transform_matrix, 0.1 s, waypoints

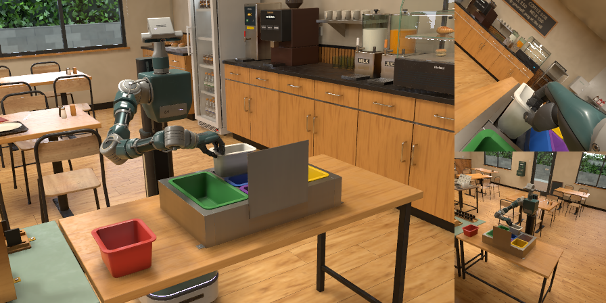R 549 -6 200, -7 53 -84, -19 82 53, 0, tips 15 39 123, 21 55 125, 4 53 124, -12 50 121, -27 52 109. Base. Camera 2056 -808 756, -83 47 -31, 50 86 -4
matrix: -0.980 -0.187 -0.069 0.549 -0.195 0.825 0.531 -0.006 -0.043 0.533 -0.845 0.200; gripper: 0.000; thumb: 0.015 0.039 0.123; index: 0.021 0.055 0.125; middle: 0.004 0.053 0.124; ring: -0.012 0.050 0.121; little: -0.027 0.052 0.109
base: 0.000 0.000 0.000

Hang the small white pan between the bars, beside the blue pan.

matrix: -0.978 -0.200 -0.051 0.549 -0.200 0.856 0.476 -0.005 -0.052 0.476 -0.878 0.147; thumb: 0.013 0.052 0.119; index: 0.020 0.044 0.120; middle: 0.004 0.050 0.123; ring: -0.012 0.047 0.120
